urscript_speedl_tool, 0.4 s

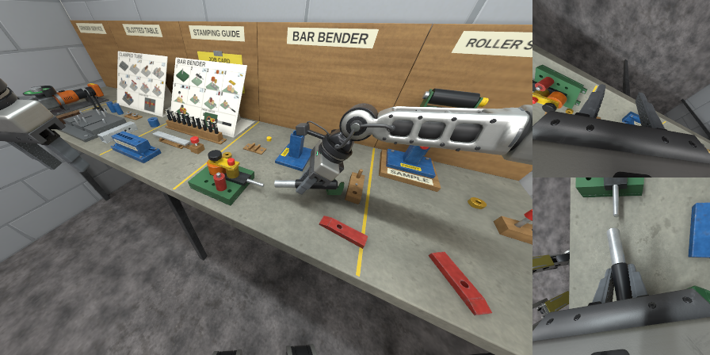R 97 341 347, -40 91 9, 23 0 97, 25. L -397 214 279, 2 99 16, -99 0 12, 55. Base. Head -3 42. Camera 413, 0 67 74, 100 0 0

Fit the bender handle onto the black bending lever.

speedl(in_tool([0.006, -0.019, 0.076, -0.20, 0.40, 0.34]), a=5) # right
rq_move(255) # right
speedl(in_tool([0.000, 0.000, 0.000, 0.00, 0.00, 0.00]), a=5) # left
rq_move(128) # left
set_base([0.000, 0.000, 0.000])
set_head([0.00, 0.00])
